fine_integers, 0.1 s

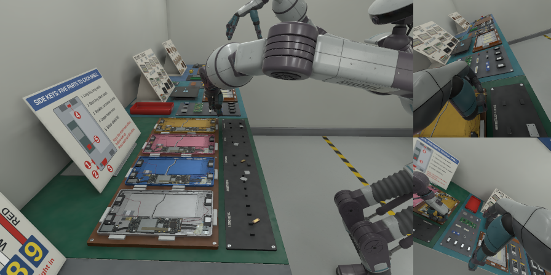R 649 -418 360, 0 0 -100, 100 0 0, 119, tips 21 -14 152, 30 130 154, 6 130 155. L 760 -213 31, -17 -7 -98, -36 93 -1, 0, tips 24 -46 134, 27 -69 136, 9 -54 81. Base. Camera 693 970 444, 9 -91 -41, -100 -10 -1
64871,-41789,35975,-22214,-22210,13,11900,2129,-1357,15191,2994,12959,15360,573,13026,15451,76016,-21283,3051,5424,-29140,597,0,2409,-4569,13416,2746,-6909,13599,860,-5449,8144,0,0,0

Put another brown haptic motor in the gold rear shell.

64846,-41836,35980,-22213,-22209,15,11900,2125,-1353,15192,2996,12954,15362,572,13023,15453,78950,-20271,3348,7846,-28709,824,0,2488,-5079,13191,2823,-6445,13375,858,-5450,8133,-5,-3,2
